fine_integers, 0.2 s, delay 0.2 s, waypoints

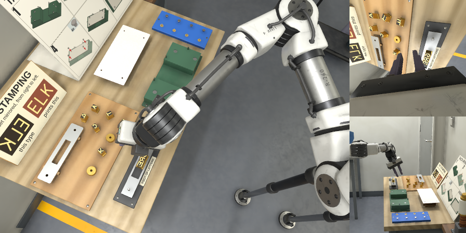R 701 53 89, 37 4 -93, -87 -34 -36, 27. Base. Camera 566 232 771, 8 -41 -91, -91 -40 10
70070,5254,8945,-23538,16294,-4158,2707,0,0,0

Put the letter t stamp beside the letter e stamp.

76871,688,8968,-27525,11100,-4679,2707,45,24,-1
